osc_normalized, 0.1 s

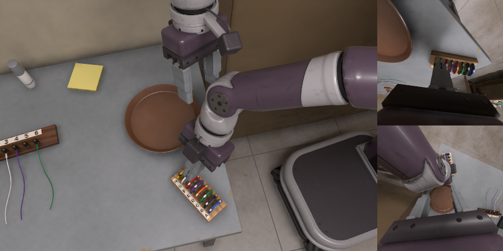R 557 -170 232, 7 31 -95, 91 37 19, 52. L 607 -81 48, 41 20 -89, -40 91 3, 2. Camera 651 114 727, -10 -40 -91, -95 32 -4

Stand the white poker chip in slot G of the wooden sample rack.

[0.000, 0.000, 0.000, 0.000, 0.000, 0.000, -0.11, -0.002, -0.002, -0.011, -0.014, 0.004, -0.007, 1.00]
